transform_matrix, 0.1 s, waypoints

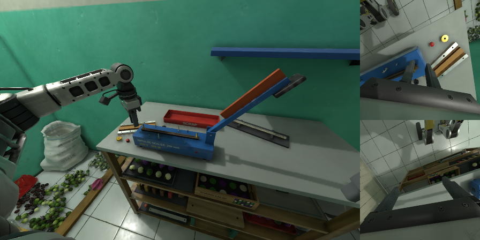R 318 -250 220, 0 0 -100, 0 100 0, 110. L 450 388 121, 0 0 -100, 51 86 0, 28. Base. Camera 122 34 427, 77 32 -56, 38 -93 0
right matrix: -1.000 -0.002 0.003 0.318 -0.002 1.000 0.001 -0.250 -0.003 0.001 -1.000 0.220; gripper: 0.110
left matrix: -0.862 0.508 -0.002 0.450 0.508 0.862 0.003 0.388 0.003 0.002 -1.000 0.121; gripper: 0.028
base: 0.000 0.000 0.000

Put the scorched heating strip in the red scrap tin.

right matrix: -1.000 -0.009 0.011 0.319 -0.009 1.000 0.003 -0.250 -0.011 0.002 -1.000 0.220
left matrix: -0.604 0.797 -0.003 0.470 0.797 0.604 0.004 0.317 0.006 0.000 -1.000 0.128
